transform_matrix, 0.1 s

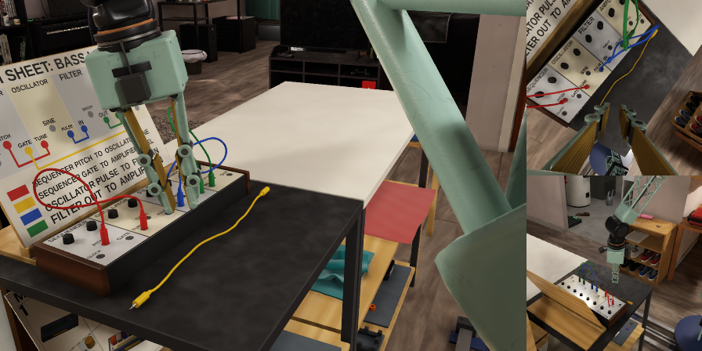R 531 544 954, 10 -17 -98, 47 -86 20, 25. Camera -61 94 1298, 82 42 -40, 45 -90 -2
matrix: 0.879 0.467 0.098 0.531 0.477 -0.862 -0.169 0.544 0.005 0.195 -0.981 0.954; gripper: 0.025

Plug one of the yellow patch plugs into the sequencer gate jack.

matrix: 0.926 0.351 -0.139 0.504 0.324 -0.927 -0.186 0.544 -0.194 0.127 -0.973 0.947
